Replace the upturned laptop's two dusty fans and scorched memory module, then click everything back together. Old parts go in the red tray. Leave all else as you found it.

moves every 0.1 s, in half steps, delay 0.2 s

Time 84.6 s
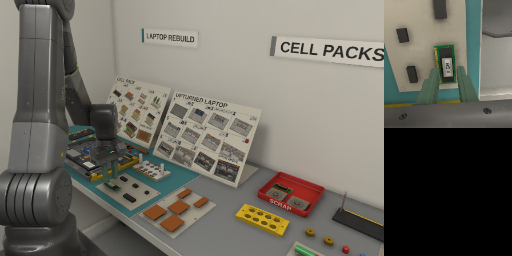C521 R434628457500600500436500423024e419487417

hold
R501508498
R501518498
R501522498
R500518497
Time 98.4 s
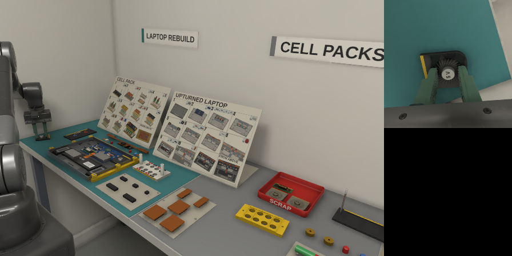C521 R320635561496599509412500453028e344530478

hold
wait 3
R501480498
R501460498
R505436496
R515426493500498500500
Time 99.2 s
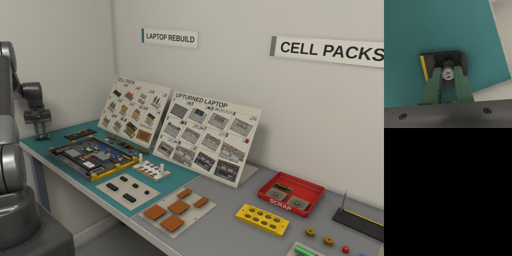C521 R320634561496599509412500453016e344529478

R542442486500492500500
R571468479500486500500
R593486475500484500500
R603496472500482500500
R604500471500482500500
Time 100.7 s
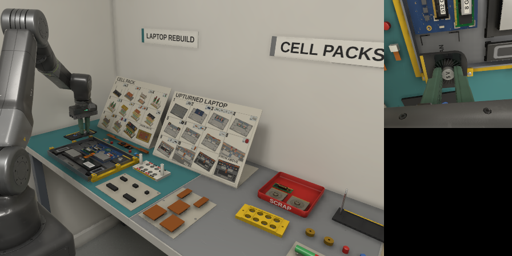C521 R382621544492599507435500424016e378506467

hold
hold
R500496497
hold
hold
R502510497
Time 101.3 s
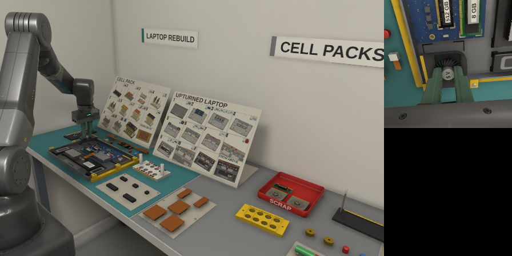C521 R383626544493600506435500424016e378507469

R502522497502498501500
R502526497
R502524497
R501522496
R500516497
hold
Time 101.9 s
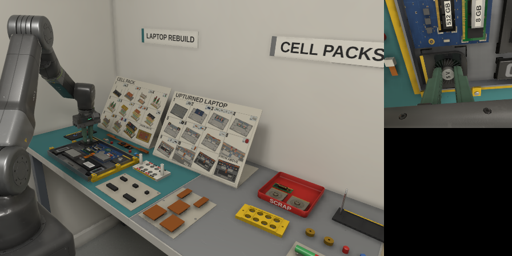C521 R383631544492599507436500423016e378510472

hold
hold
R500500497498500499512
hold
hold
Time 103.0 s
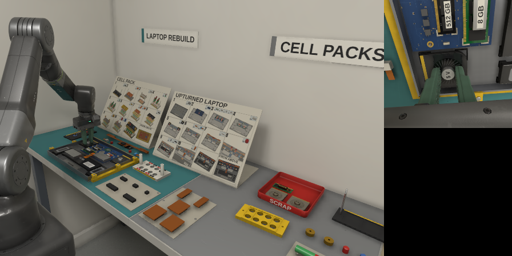C521 R383633544492599506436500423028e378511473

hold
R500486497
R501472496502500501518
R499462484501500498500
R498462469
R493474444498500496500
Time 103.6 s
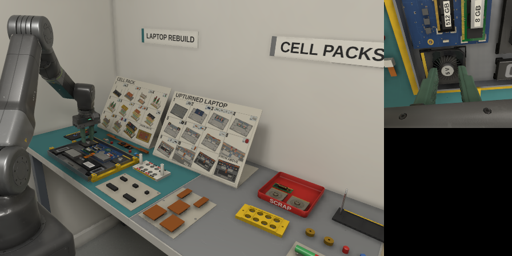C521 R383630543492599507436500423028e378510472

R492490421495500494500
R489498409495500494500
R488498406495500494500
R491498415495500494500
R492500431495500497500
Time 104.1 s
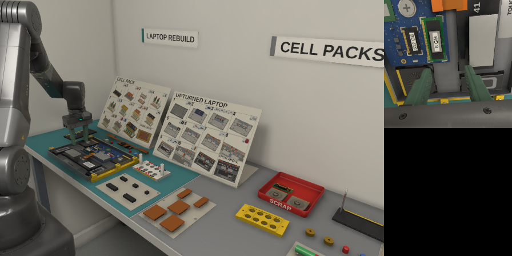C521 R381626525497600503436501423046e376500461

R494506457497500498500
R498508479
R499506492
R501502496
hold
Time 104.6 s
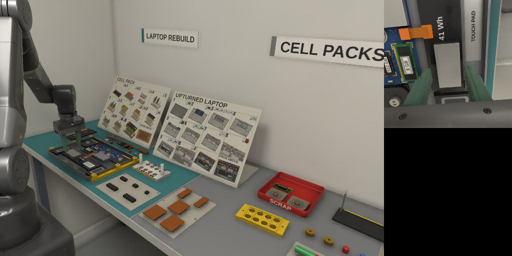C521 R379627512500600501436500423046e374496454

hold
R501508498
R501518498
R501522498
R501518498500500500500
R500510497
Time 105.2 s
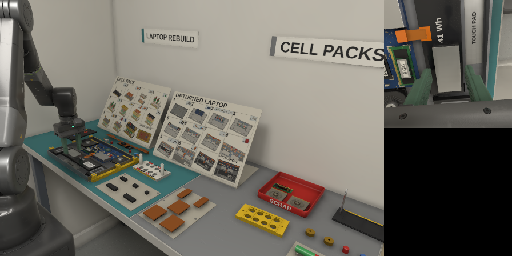C521 R379630512500600500436500423046e373497456

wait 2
R501498498500500500460
R501498498500500500460
R501498498500500500460
hold
R501500498500500500463
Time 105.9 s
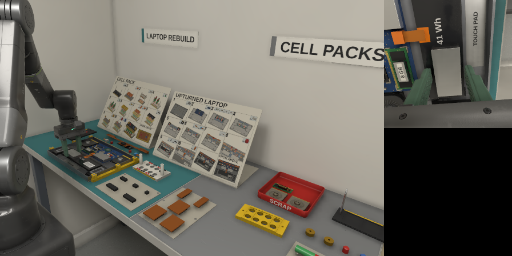C521 R379632512500600500436500423046e373498458

hold
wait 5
R501486498
R501474498
R507470505
R516472516
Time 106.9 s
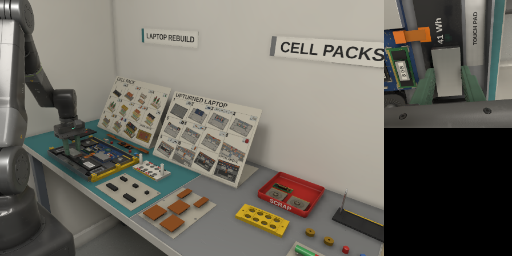C521 R379630512500600500436500423036e373498457

R535482534
R550494547
R548502546
R538504537
R522510521
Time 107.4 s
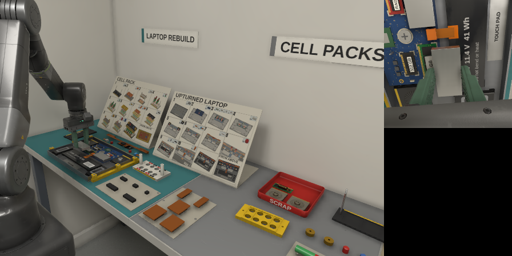C521 R387626520500600500436499423036e377498458

R508516506
R503512500
hold
hold
hold
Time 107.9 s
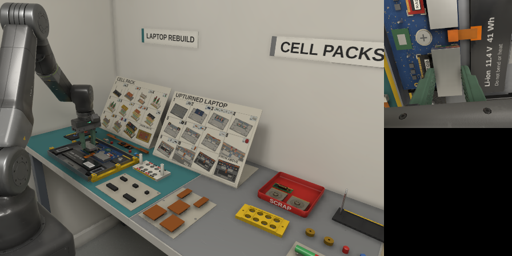C521 R391629525500600500436500423036e380502463

R500510497
R500522497
R500526497
R501522498
R501524498
R501532498
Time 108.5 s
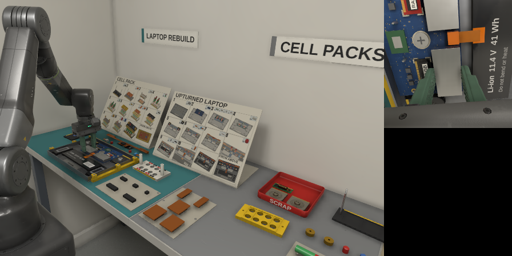C521 R391633525500600500436500423036e380504465

R501534498
hold
hold
R501522498
R501512498
R501504498
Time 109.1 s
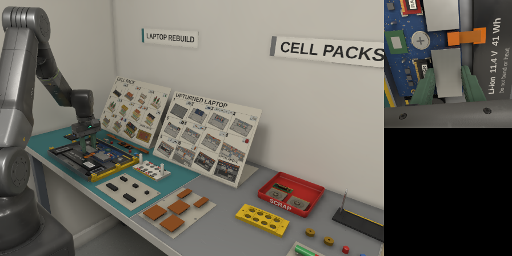C521 R391634525500600501436501423036e380504466

R501496498
hold
hold
R501494498500500500510
hold
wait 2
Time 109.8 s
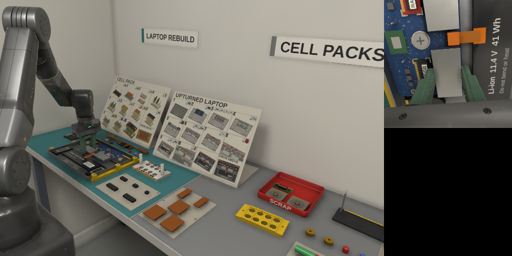C521 R391634525500600501436501423036e380504465

hold
R500500497
hold
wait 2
R500484497
R502468501500500500476
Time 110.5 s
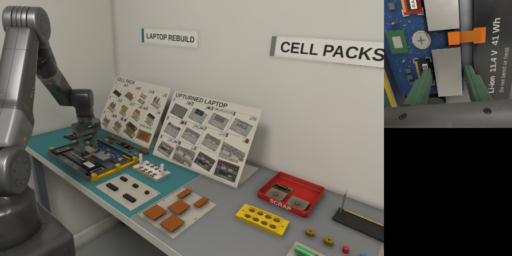C521 R391633525500600501436500423046e380504465

R507462517
R511468540
R518482569
R523494589
R526500599
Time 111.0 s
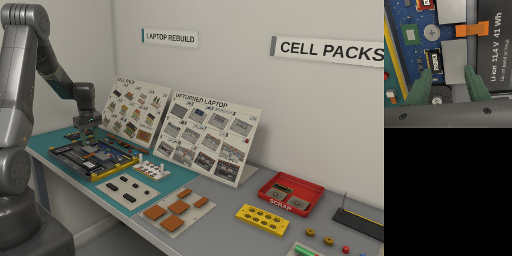C521 R393626531500600500436500423035e381504466

R527500597
R523504582
R516510560
R509520533
R503526510
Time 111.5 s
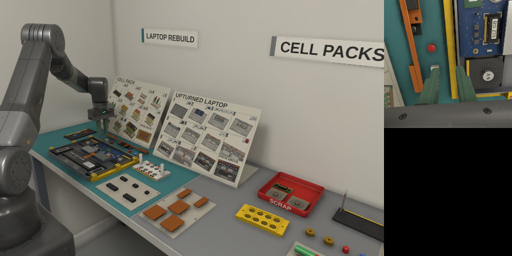C521 R400627556500600500436500423022e384519480

R500518500
hold
hold
hold
R502506497500502500500
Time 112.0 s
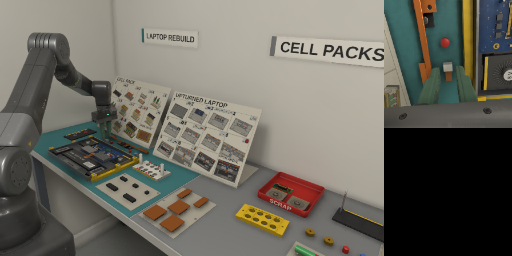C521 R400631559500600500436500423022e385522482

R502516497
R500520497
R500516497
R500508497
hold
hold
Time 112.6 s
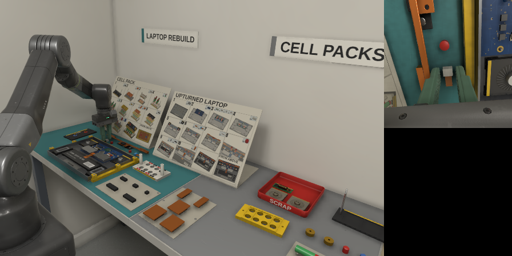C521 R400635559500600500435500424022e385524484

R501498498500500500478
hold
hold
hold
hold
hold
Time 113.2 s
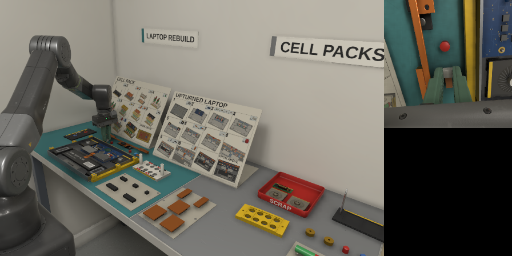C521 R401636559500600500435500424012e385524484

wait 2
R500482497
R499466494
R494454481
R487452464
R476468437
R467488415
R467498415500498500500
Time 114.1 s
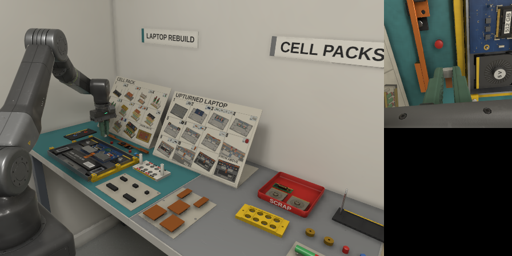C521 R399627555500600500435500424012e384517479

R474502430
R484512457
R493518483
R499514494
hold
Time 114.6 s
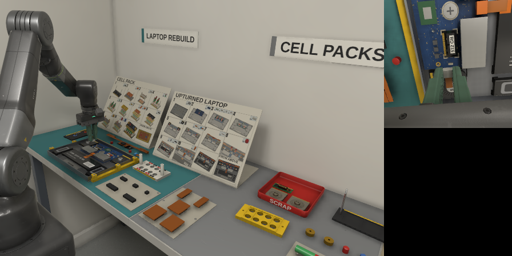C521 R392627537500600501436501423012e380506469

hold
hold
R500508497
R500516497
R501518498
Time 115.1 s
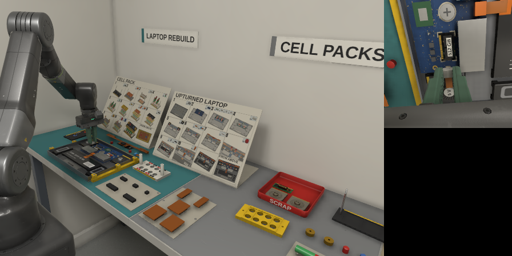C521 R391629537500600500436500423012e380507469

R501516498
R500520497
R500524497
R500532497
R500538497
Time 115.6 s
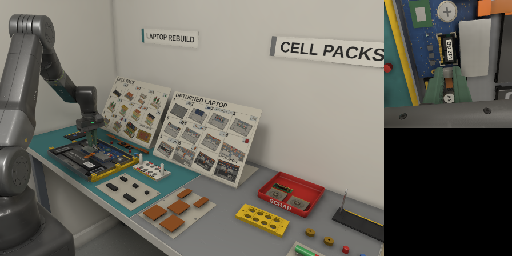C521 R391633537500600501436501423012e380509471

R500540497
hold
hold
R500526497
R500516497497500500500
R500506497
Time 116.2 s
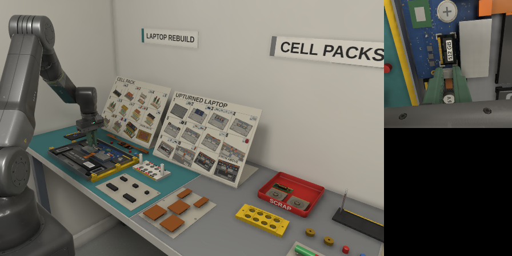C521 R391633537500600501436501423012e380510472

R500496497
hold
R500494497
hold
hold
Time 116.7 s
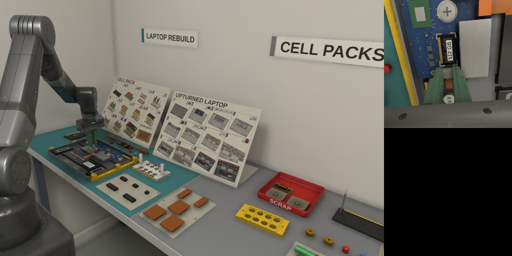C521 R391633537500600500436500423012e380509471

R500494497500500500510
R500494497500500500503
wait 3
R501498498
hold
hold
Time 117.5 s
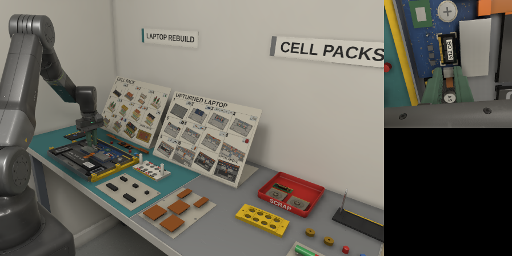C521 R391633537500600500436500423015e380509471

R501486498
R504472498500500500506
R516464494
R535468488
R562480482
R582492477
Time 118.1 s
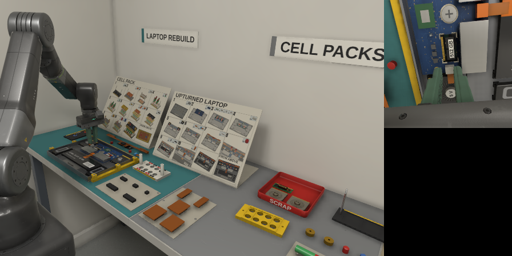C521 R393628536500600500436500423015e381507469

R593498475
R596498475
R596498475
R596498475
R596500475
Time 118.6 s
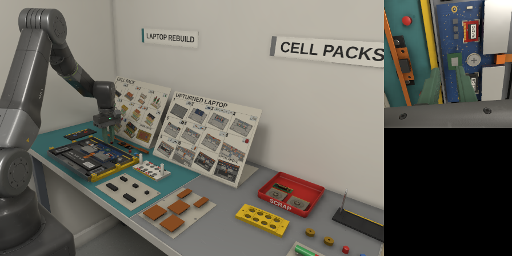C521 R414626531500600500436500423022e392504466

R592500474
R575506480
R554514486
R527524492
R508526496
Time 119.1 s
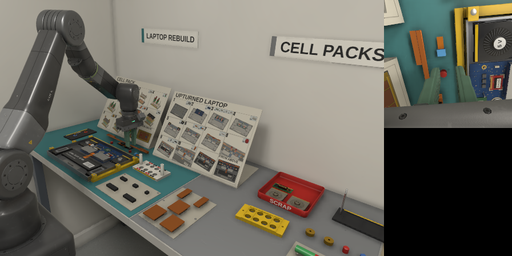C521 R439626525500600500436500423022e405506465

R500516497
R500504497
hold
hold
R500508497
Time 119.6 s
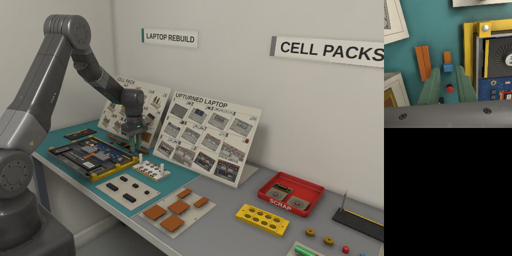C521 R443631524500600500436500423022e408508467

R498518496
R500520497
R500516497
R501510498
hold
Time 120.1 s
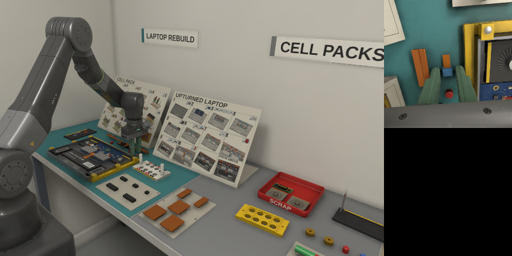C521 R443636524500600500436500423022e408510469

hold
R500496497502500501478
hold
hold
hold
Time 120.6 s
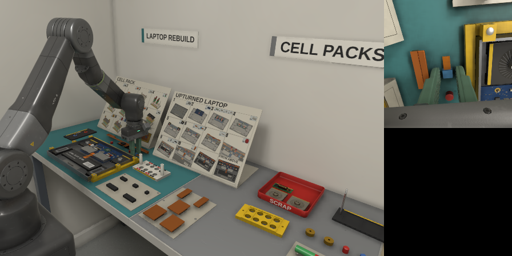C521 R443636524499600500436500423017e409510469

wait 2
R498484499
R497466498
R485454490
R470452476
R445466464
